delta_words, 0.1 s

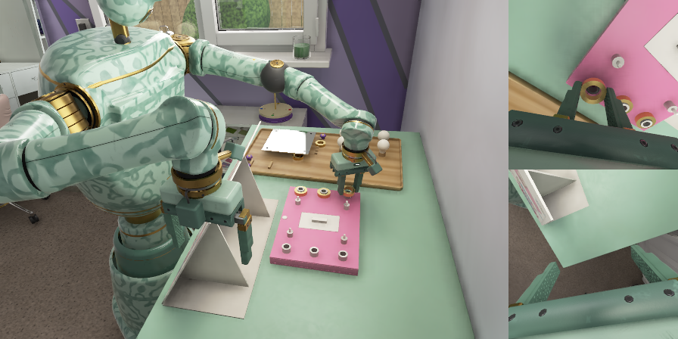R -97 418 433, 0 100 0, 93 0 -36, 110. L 227 641 871, -3 99 11, -98 -1 -19, 36. Base. Camera 700, -4 54 84, 100 7 0

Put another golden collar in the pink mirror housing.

R right 0 L left 1 down 6 away 1 tipaway 3 tipleft 1 close 10 B500500500
